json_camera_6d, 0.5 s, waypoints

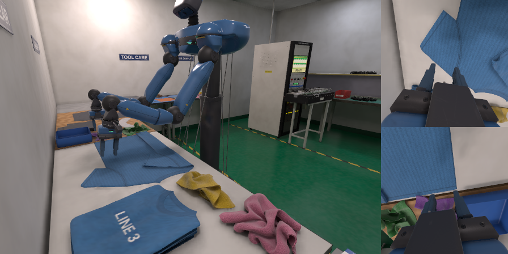R -612 8 1302, 1 96 29, -84 17 -52, 44. L -370 116 875, -14 97 20, 83 0 56, 45. Base. Camera 1278, -1 -96 -29
{"right": {"position": [-0.612, 0.008, 1.302], "rotation": [0.546, 0.243, -0.802, -0.838, 0.167, -0.519], "gripper": 0.044}, "left": {"position": [-0.370, 0.116, 0.875], "rotation": [-0.546, -0.240, 0.802, 0.826, 0.001, 0.563], "gripper": 0.045}, "base": [0.000, 0.000, 0.000]}

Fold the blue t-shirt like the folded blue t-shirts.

{"right": {"position": [-0.612, 0.008, 1.302], "rotation": [0.546, 0.242, -0.802, -0.838, 0.167, -0.520], "gripper": 0.044}, "left": {"position": [-0.370, 0.116, 0.875], "rotation": [-0.546, -0.239, 0.803, 0.826, 0.001, 0.563], "gripper": 0.045}, "base": [0.036, 0.000, 0.000]}
